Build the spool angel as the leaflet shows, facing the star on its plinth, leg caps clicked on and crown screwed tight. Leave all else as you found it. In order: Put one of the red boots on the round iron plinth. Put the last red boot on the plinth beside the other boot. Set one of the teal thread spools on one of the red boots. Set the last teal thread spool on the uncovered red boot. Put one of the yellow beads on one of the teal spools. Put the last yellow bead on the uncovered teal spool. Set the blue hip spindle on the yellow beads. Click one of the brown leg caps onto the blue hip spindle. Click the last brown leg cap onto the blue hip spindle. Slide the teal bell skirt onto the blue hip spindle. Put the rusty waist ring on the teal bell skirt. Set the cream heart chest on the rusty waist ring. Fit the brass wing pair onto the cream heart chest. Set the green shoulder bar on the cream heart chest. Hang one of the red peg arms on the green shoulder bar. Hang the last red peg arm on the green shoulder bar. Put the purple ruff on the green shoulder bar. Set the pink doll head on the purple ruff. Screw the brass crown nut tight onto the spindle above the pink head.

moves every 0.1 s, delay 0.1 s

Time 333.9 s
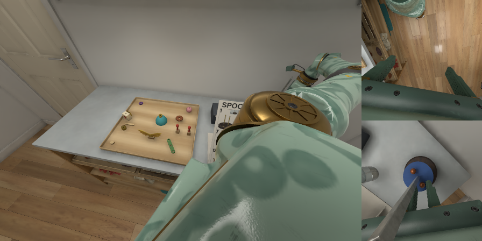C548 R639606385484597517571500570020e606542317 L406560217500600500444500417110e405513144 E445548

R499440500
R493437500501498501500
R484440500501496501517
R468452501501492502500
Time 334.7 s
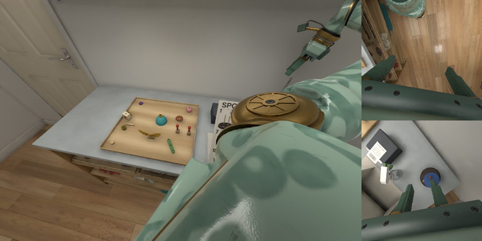C548 R620568385480597516560499580037e608521308 L406561217500600500444500417110e405513144 E445548

R434509499502484504500
R434511497501484504500
R435512496501484505500e502514504
R435514496501484505500e500516510
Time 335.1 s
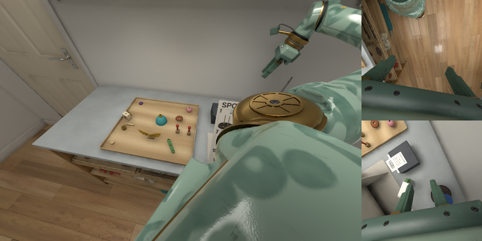C548 R594571384472595513541499591037e610523305 L406560217500600500444500417110e405513144 E445548

R436516495501484505500e498515513
R436518493501484504500e497515514
R436520492501484504500e495516518
R438521492500484504500e492516523
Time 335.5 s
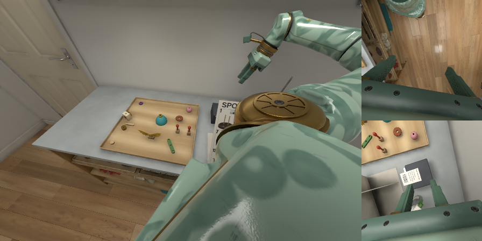C548 R568577382465593507519500598037e609529309 L406560217500600500444500417110e405513144 E445548

R439522492500484505500
R439522492500484505500
R439522492500484504500
R439522492499484504500
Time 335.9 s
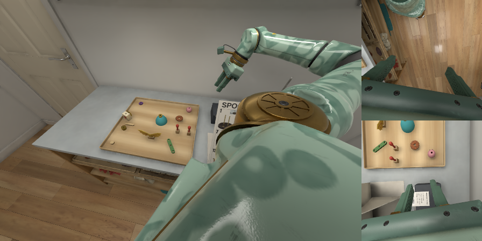C548 R542586379459591499496500600037e605535319 L406560217500600500444500417110e405513144 E445548

R440522493499484504500
R440522493499485504500
R440523493499485504500
R440523493499484504500
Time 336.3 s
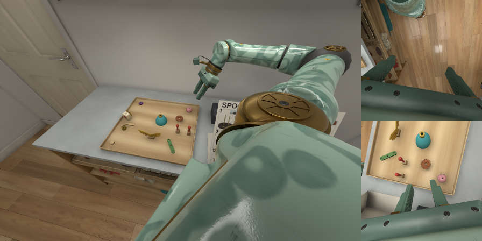C548 R517595375456589488474500597037e595538333 L406560217500600500444500417110e405513144 E445548

R441523494499484504500
R441523494499485504500
R442522494499485504500
R446521494499486504500
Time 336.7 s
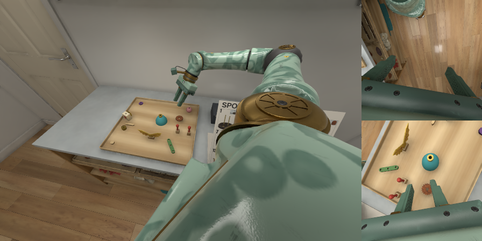C548 R492605372456586476453501588037e577542347 L406560217500600500444500417110e405513144 E445548

R453519495499488503500e453509518
R465514496499491502500
R476508498500494501500
R489504499500497501500
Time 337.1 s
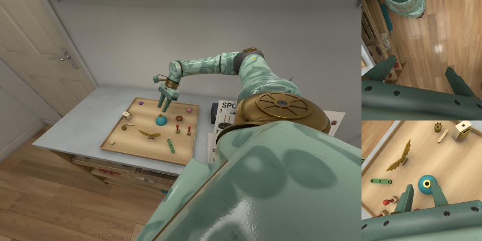C548 R473613370458584467438500579037e558546355 L406561217500600500444500417110e405513144 E445548

hold
hold
hold
hold
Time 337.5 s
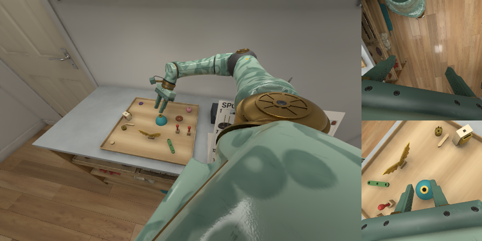C548 R470614370458584465436500577037e555547356 L406561217500600500444500417110e405513144 E445548

R500511500
R500522500
R500526500
R500521500
